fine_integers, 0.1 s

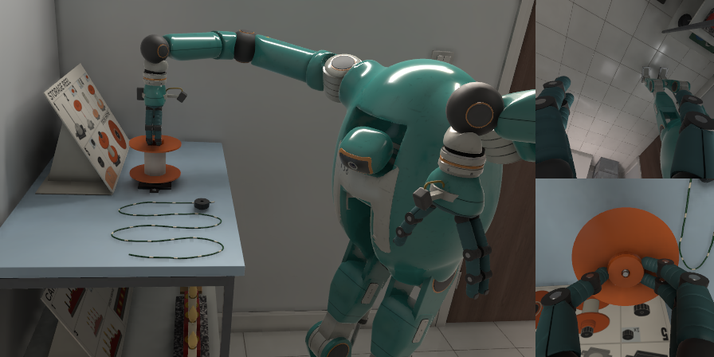R 460 -469 137, 0 0 -100, 41 91 0, 37, tips 0 -27 144, 12 28 146, -12 27 146. L 315 364 186, 0 0 -100, 0 -100 0, 126, tips 0 75 145, 12 -74 147, -12 -74 147. Base. Camera 897 756 554, -52 -77 -37, -85 52 9
45959,-46881,13682,-6644,-30685,69,3743,0,-2737,14440,1152,2760,14605,-1151,2672,14593,31480,36399,18560,-31414,1,-1,12610,0,7515,14544,1151,-7409,14652,-1151,-7409,14653,0,0,0

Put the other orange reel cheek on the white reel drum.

45959,-46884,13184,-6649,-30685,67,2251,0,-154,13450,1152,602,13976,-1151,616,13977,31493,36399,18554,-31415,1,1,12610,0,7516,14543,1151,-7410,14652,-1152,-7410,14652,13,-13,1
